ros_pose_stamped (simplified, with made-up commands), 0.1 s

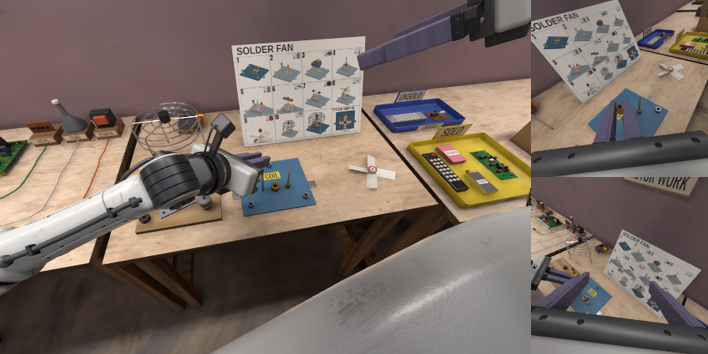R 426 -394 359, 77 29 -57, 36 -93 0, 128. L 476 -176 134, 45 -70 -55, -84 -54 -1, 13. Base. Head -25 50. Camera 140 -33 502, 59 -27 -76, -42 -91 0
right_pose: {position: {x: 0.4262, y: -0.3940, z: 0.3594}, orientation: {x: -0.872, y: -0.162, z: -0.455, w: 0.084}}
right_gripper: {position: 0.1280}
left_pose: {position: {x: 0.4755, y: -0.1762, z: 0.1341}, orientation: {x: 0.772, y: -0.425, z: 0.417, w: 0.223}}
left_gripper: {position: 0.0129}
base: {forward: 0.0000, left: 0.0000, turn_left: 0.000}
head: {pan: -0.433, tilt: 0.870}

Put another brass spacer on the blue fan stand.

right_pose: {position: {x: 0.4262, y: -0.3937, z: 0.3596}, orientation: {x: -0.872, y: -0.162, z: -0.455, w: 0.085}}
left_pose: {position: {x: 0.4742, y: -0.1767, z: 0.1271}, orientation: {x: 0.772, y: -0.425, z: 0.417, w: 0.224}}
left_gripper: {position: 0.0086}
